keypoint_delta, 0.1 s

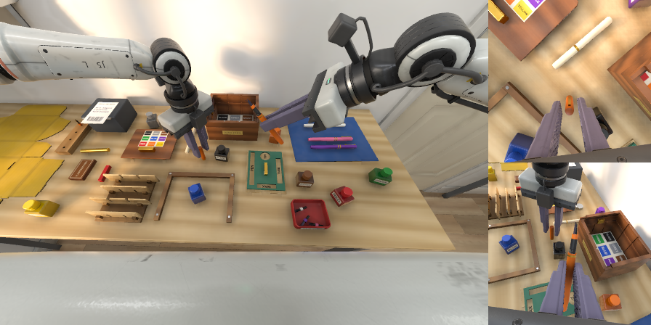R 58 272 300, -64 71 30, 42 0 91, 12. L -136 403 321, 0 100 0, 58 0 81, 26. Base. Head 0 56. Camera 453, 0 83 56, 100 0 0

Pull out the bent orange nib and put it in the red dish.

R500500500505500511495500489 L500499500500500500500500500 B500500500 E499500
